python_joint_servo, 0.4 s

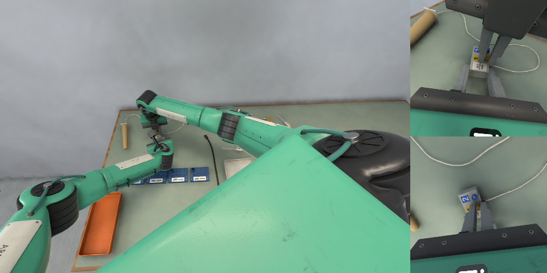R joints 48 15 -52 57 -136 85 51, 701 -170 38, 1 0 -100, -37 -93 0, 9. L joints 59 -8 -117 56 -2 -53 -68, 676 -153 19, 85 -19 -50, -22 -98 0, 34. Torso joints 835. Base. Head -35 54. Camera 117 -44 766, 48 -34 -81, -57 -82 0
right.servo_j([0.839, 0.267, -0.910, 1.000, -2.377, 1.479, 0.899])
right.gripper.move(0.009)
left.servo_j([1.036, -0.137, -2.046, 0.976, -0.040, -0.929, -1.182])
left.gripper.move(0.034)
torso.move(0.835)
base.move(0.000, 0.000, 0.000)
head.move(-0.610, 0.942)

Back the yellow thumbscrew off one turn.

right.servo_j([0.888, 0.304, -1.036, 1.003, -2.273, 1.434, 0.124])
right.gripper.move(0.000)
left.servo_j([1.037, -0.137, -2.046, 0.975, -0.037, -0.929, -1.186])
left.gripper.move(0.024)
